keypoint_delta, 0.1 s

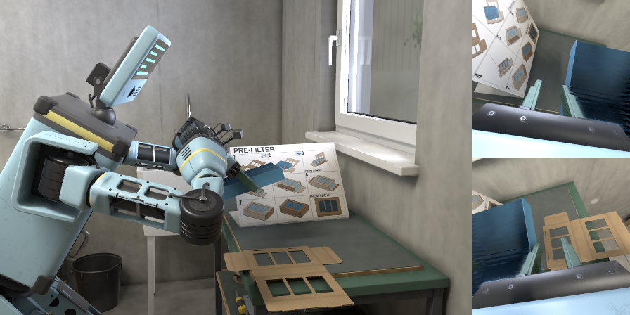R 40 301 1240, 72 68 11, 15 0 -99, 38. L 10 304 1424, 73 67 13, 16 1 -99, 38. Base. Camera 1294, 0 17 98, 100 1 0

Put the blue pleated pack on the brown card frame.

R498519503500500507501500498 L499518497501500492501500501 B500500500
